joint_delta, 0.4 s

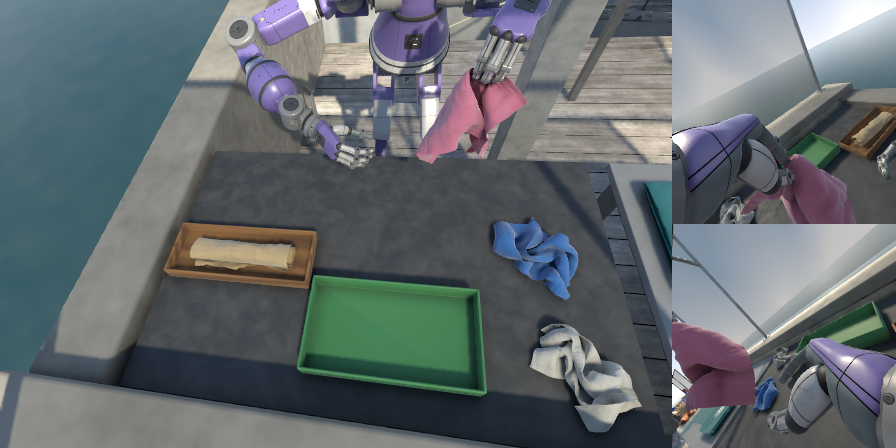R joints 71 74 -62 114 165 -17 -17, 483 -130 991, -6 97 -24, 100 8 4, 41, tips 15 19 125, 21 75 125, 4 75 125, -13 76 122. L joints 145 51 -83 108 90 -64 44, 529 85 1216, 16 -26 -95, -89 38 -26, 0, tips 17 -42 123, 21 -56 126, 4 -56 125, -13 -50 121. Torso joints 399. Base. Camera 1119 -98 1647, -52 -13 -85, -7 99 -11

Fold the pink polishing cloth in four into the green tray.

R355408635474502489546501t500499500i500501500m500500500r500500500 L484490526456566507395500t501485494i499513495m501505498r500500500 B500500500
